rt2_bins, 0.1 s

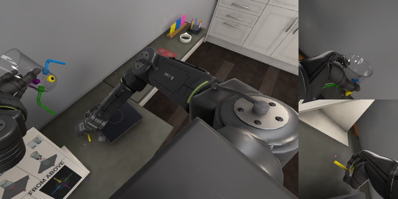R 519 -8 27, 25 -12 -96, 45 89 0, 0, tips 14 32 89, 18 46 91, 5 38 52, -8 35 48, -18 35 43. L 507 14 446, 64 -76 -12, -72 -65 26, 57, tips 13 0 105, 18 -70 106, 4 -70 106, -11 -67 102, -23 -69 92. Base. Head -41 54. Camera 110 -47 701, 43 -39 -81, -66 -75 0

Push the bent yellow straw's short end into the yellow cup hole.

0 114 120 134 128 128 144 255 128 129 127 128 126 127 128 128 128 128 129 127 128 128 128 128 128 128 128 128 128 122 128 128 128 128 128 128 128 128 128 128 128 128 128 128 128 128 128 128 128 128
